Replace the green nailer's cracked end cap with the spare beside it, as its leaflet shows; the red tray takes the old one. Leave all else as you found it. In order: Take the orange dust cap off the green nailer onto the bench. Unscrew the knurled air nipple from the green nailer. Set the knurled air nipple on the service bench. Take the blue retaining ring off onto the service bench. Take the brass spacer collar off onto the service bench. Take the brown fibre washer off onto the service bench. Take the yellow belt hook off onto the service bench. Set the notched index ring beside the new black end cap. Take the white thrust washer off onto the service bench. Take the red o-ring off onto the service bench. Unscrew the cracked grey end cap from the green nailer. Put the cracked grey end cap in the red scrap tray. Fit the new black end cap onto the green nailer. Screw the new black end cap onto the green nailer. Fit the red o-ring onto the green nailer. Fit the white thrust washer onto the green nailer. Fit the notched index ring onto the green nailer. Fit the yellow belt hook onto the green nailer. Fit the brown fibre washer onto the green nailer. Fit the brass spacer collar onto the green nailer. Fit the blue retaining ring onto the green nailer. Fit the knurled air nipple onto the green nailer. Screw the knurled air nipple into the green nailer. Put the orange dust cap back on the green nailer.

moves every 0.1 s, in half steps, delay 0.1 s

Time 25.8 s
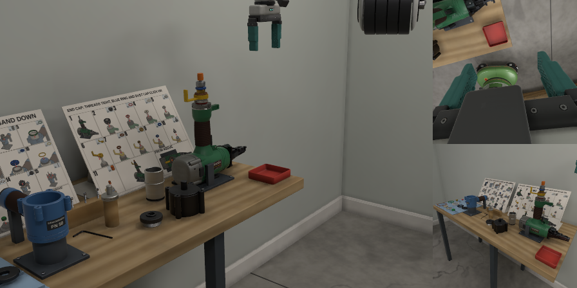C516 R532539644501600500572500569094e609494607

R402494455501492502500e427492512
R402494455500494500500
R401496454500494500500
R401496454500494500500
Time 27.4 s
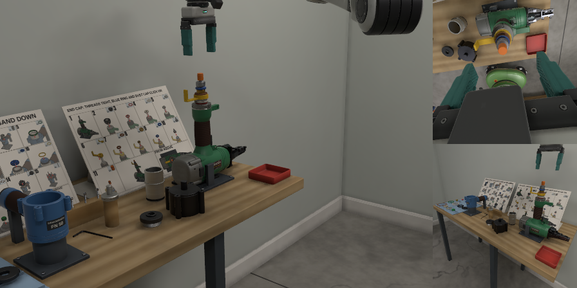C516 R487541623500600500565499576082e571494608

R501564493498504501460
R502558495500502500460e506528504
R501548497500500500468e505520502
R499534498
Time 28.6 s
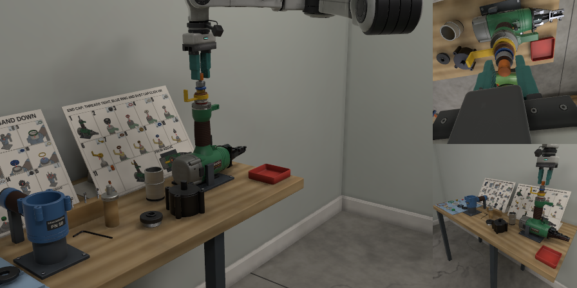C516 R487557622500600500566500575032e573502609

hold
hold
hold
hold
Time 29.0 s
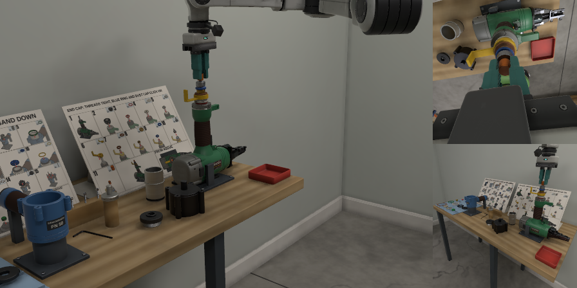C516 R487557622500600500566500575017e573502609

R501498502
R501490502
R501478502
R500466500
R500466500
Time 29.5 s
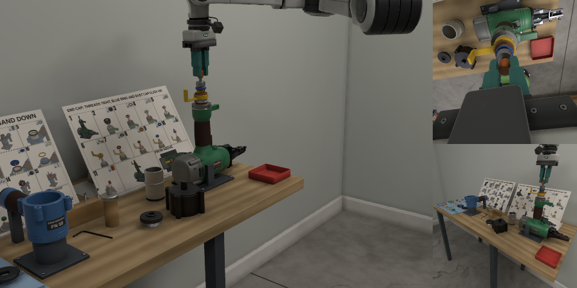C516 R488553622500600500567500575017e573500609

R499478498
hold
hold
hold
R523498492
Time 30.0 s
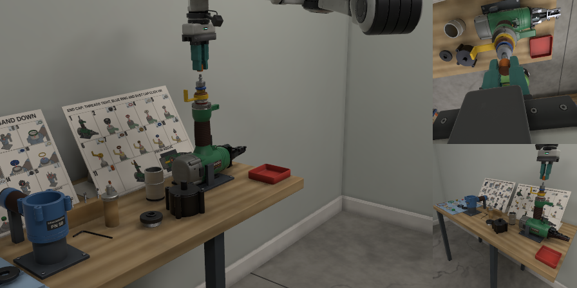C516 R487550622500600500566500575017e572499609

R547500482e549498507
R570512476e571504508
R579530472e581514506
R574558474e573528503
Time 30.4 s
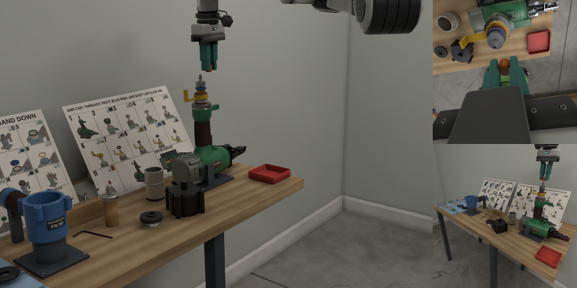C516 R498552618499600501566500575017e587500610

R558578479
R537592486
R524598490
R518602492
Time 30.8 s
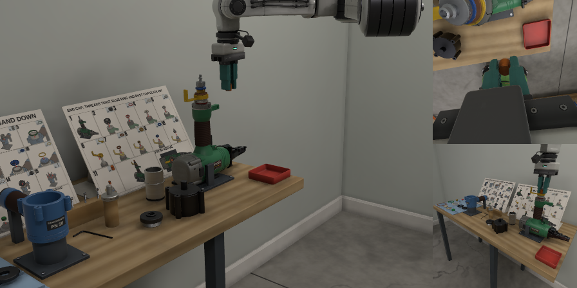C516 R509569614500600500566500575017e596511610

R517602495e510556493
R515602495e509552492
R515602494e509554490
R516604493e508558488
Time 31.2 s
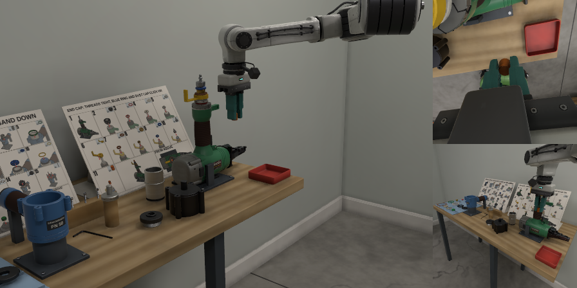C516 R513592613500600500566500575016e598523608

R517602495e507558486
R515602495e504560483
R513602494e499556483
R511600495
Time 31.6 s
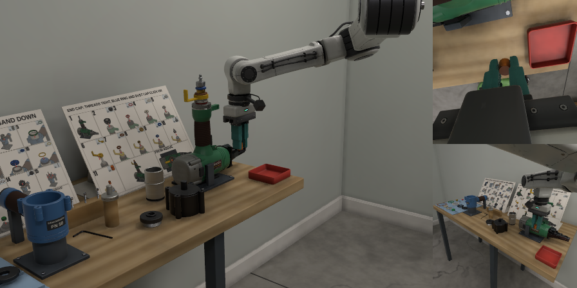C516 R516614612500600500566500575017e599536605

R507594497
R505576498
R502556499
R500536500
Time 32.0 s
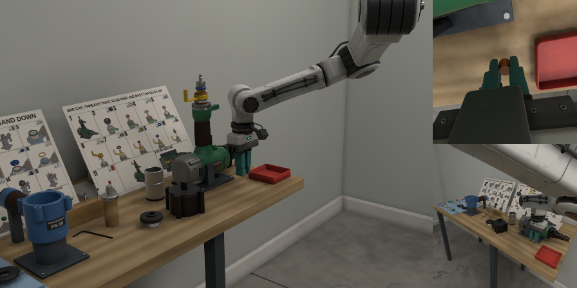C516 R517632611500600500566500575017e598545601

R500524500e490506498
R500512500e494500501
hold
hold
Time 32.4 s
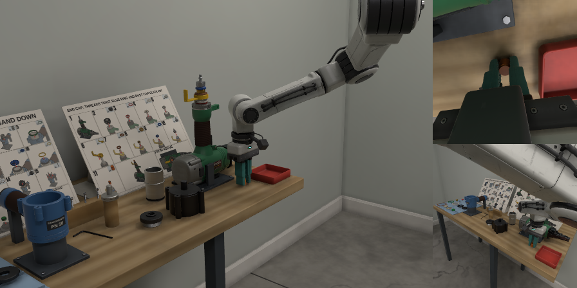C516 R517637612500600500566500575017e597546601

R500502500500500500515
hold
hold
hold
hold
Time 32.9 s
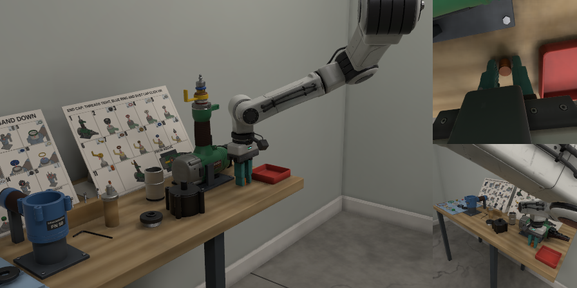C516 R517637612500600500566500575032e597546601

hold
R500484500
R500462500
R500434500
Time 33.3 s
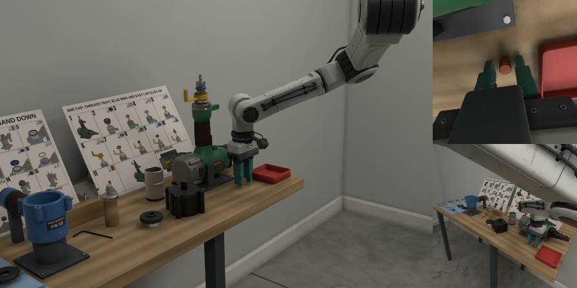C516 R517632612500600500566500575032e598545601

R498412501e512452519
R496398500499506498509e509444520
R494394501499514498500e508446518
R493394503500520500500e505452515
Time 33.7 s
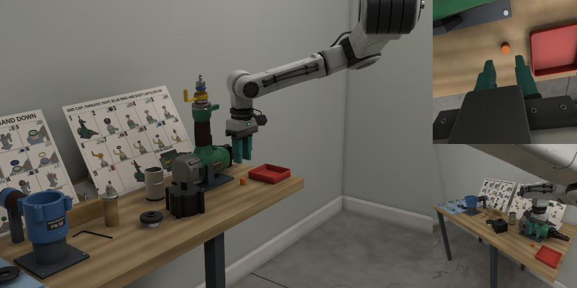C516 R516610612500600501571500570037e600534605

R491394504500528500500e504452514
R488392503497532499500e495450513
R488392503497534499500e492448512
R486394504500534500500e490448511
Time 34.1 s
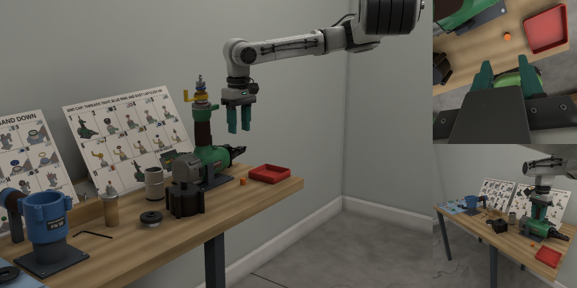C516 R514590613500600500584500554041e600524608

R487394506500534500500e489450509
R487396506500534500500e486446508
R485396505500534500500e484442507
R479400507499534498500e476442506
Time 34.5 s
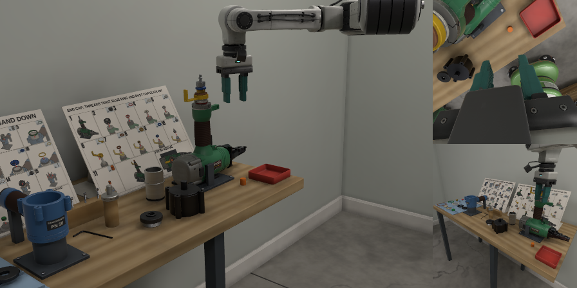C516 R511567614500600501595500531041e597512610

R474410509497536499500e467448505
R462426512500536500500
R449440518500536500500
R433460522500534500500
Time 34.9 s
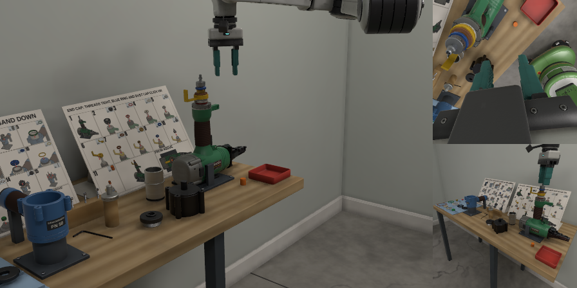C516 R503551616500600500600500505041e588502610

R425478528500532500500
R431502526500530500500
R447526519500526500500e451508493
R470544511501522502500e472516497
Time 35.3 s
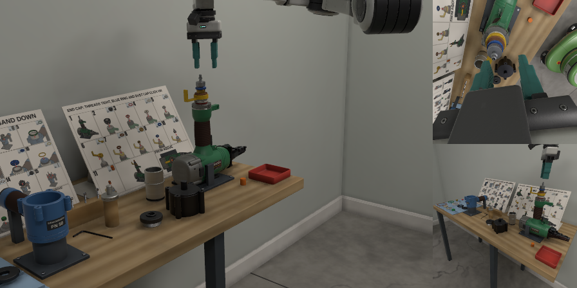C516 R488552622500600499598500480041e573501609

R487552506503520501500
R496548502503516501500
R499536498500508500500
R502520499
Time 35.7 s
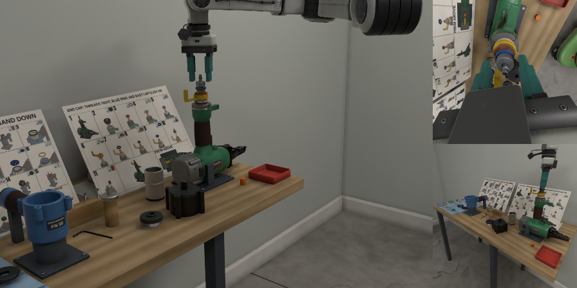C516 R487560622500600500596500471041e572506609

R500508500
hold
hold
R502500499500500500460
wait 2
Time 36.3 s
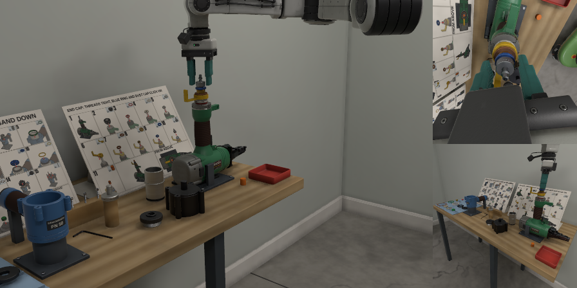C516 R487561622500600500596500471041e572507609

hold
hold
hold
R502498499500488500500
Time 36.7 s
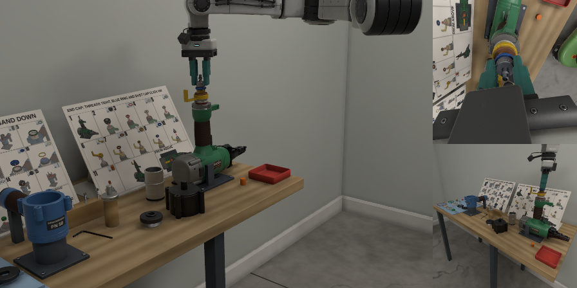C516 R487561622500600500596500471026e572507609

R502498499500466500500
R502498499500438500500e498492501
R502498499500412500500
R502498499500396500500
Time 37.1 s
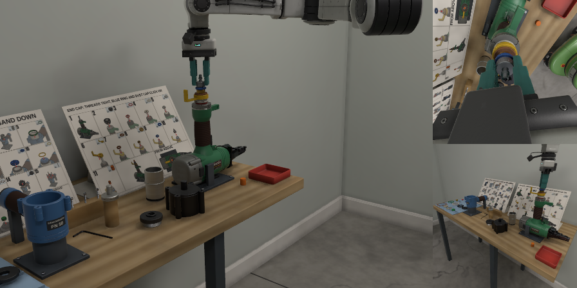C516 R487561622500600500600500502026e572507609

R502498499500390500500e503496501
R502498499500388500500
R502498499500388500500
R502498499500390500500e504498500
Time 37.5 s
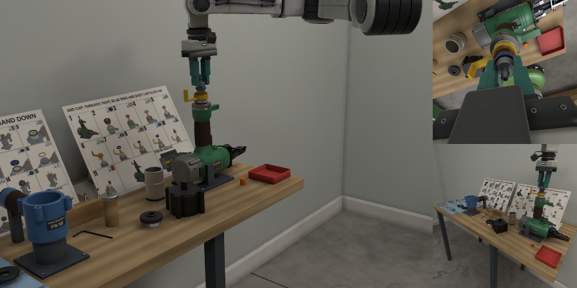C516 R487561622500600500560500580026e572507609

R502498499500390500500
R502498499500390500500
R502498499500390500500e504498500
R502498499500390500500
